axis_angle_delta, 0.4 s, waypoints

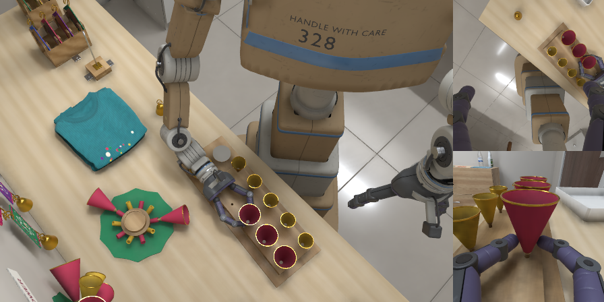R 333 -158 50, 68 72 -15, 73 -69 0, 21, tips 0 -20 145, 0 18 145. L 399 91 426, 0 0 -100, 0 -100 0, 126, tips 0 75 146, 0 -74 147. Base. Camera 658 -201 1130, -43 -2 -90, -9 100 2

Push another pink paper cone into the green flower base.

right position: 0.0 0.0 0.0; rotation: -0.93 -0.31 0.18 0.1; gripper: 0.4; thumb: 0.0 0.4 0.1; index: 0.0 -0.2 0.2
left position: 0.0 0.0 0.0; rotation: -0.73 -0.68 0.09 0.1
base: 0.0 0.0 0.0
